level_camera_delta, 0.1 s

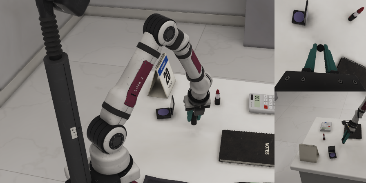R 120 994 1251, -5 90 44, 99 0 13, 20. Camera 1053, -4 57 82, 100 8 0

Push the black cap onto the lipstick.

R513466517500507500480
